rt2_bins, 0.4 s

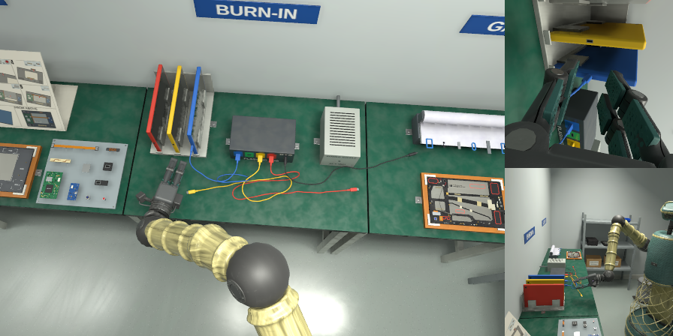R 955 -115 128, 79 -53 -32, 13 -38 92, 34. Base. Camera 468 -171 1306, 31 -13 -94, -39 -92 0

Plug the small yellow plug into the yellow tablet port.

0 119 126 131 165 134 174 177 128 128 128
